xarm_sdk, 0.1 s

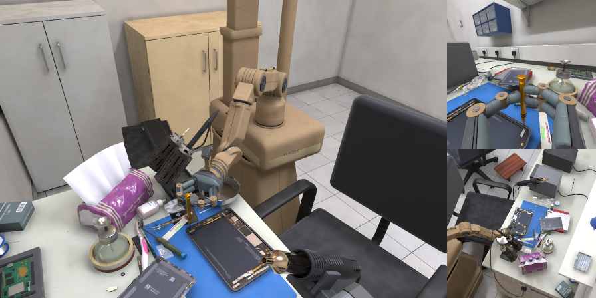R 403 -476 843, 59 -80 1, -80 -59 -1, 2, tips 0 -7 107, 10 9 110, -10 9 111. Camera 892 -659 1337, -73 40 -55, 49 87 0
arm.set_servo_cartesian([403.4, -475.9, 843.5, -38.1, -89.2, 164.5])
arm.set_gripper_position(19)
arm.move_thumb(0.0, -7.3, 106.8)
arm.move_index(9.7, 9.5, 110.1)
arm.move_middle(-9.7, 9.3, 110.5)

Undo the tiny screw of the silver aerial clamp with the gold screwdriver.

arm.set_servo_cartesian([403.9, -475.8, 841.9, -2.4, -89.2, 132.4])
arm.set_gripper_position(0)
arm.move_thumb(0.0, 8.1, 89.5)
arm.move_index(9.7, -1.7, 104.7)
arm.move_middle(-9.7, -3.1, 104.6)
